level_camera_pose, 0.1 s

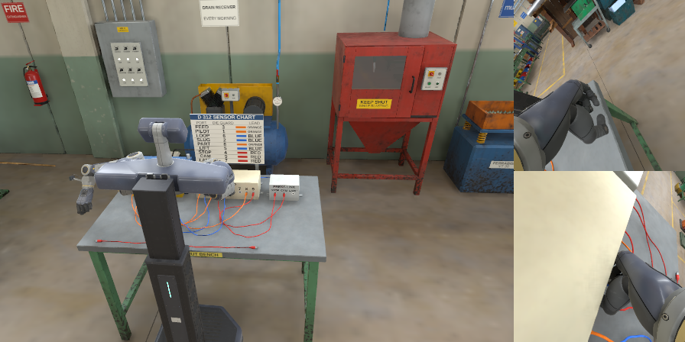R -227 1190 1729, -22 97 6, 96 22 -15, 2, tips 16 35 105, 18 59 107, 7 45 63, -10 43 56, -22 42 51. L -995 1154 1550, -3 100 0, 10 0 100, 9, tips 17 -30 106, 18 -64 108, 6 -44 74, -10 -40 66, -22 -39 60. Base. Camera 1232, -2 51 86, 100 3 0
R443797682478597506596522485002t500500500i500500500m500500500r500500500l500500500 L251789637497600500510500600009t500500500i500500500m500500500r500500500l500500500 B500500500

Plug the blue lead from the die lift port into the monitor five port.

R443797681478597505596522485006t499497501i500503500l501499501 L251788637497600500510500600009m500500499
